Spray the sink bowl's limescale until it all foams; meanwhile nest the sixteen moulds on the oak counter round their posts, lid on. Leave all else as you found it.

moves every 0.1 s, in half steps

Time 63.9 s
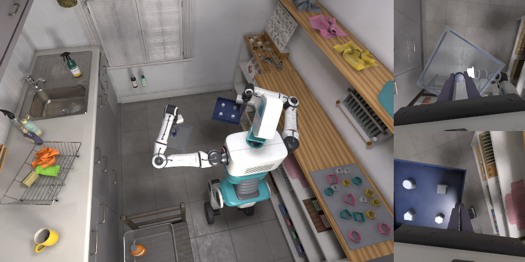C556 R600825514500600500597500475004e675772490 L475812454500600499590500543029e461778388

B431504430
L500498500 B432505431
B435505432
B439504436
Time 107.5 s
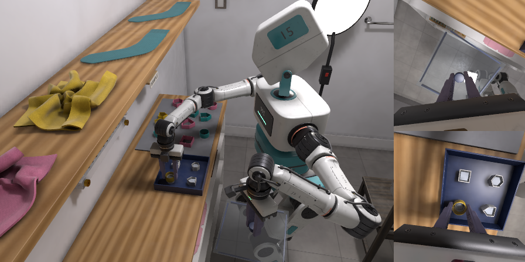C537 R463740485500600500598500480041e503677549 L537706394501600500460500592029e602672377

R500520500
R500512500
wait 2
R500500500
hold
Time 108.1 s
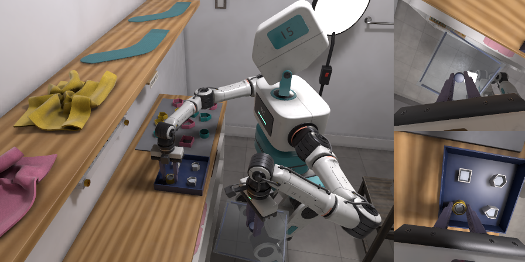C537 R463742485500600500598500480041e503678549 L537706394501600500460500592029e602672377

hold
hold
R500500500500500500510
R500500500500500500509
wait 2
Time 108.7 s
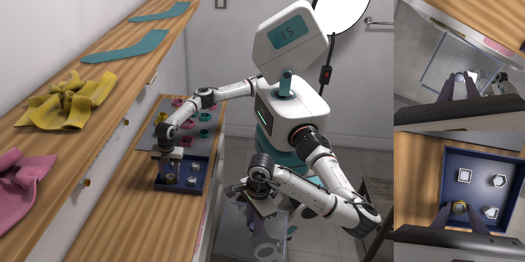C537 R463742485500600500598500480051e503678549 L537706394501600500460500592029e602672377

R501488502
R500456504
R500434526500492500500
R504440572500472500500
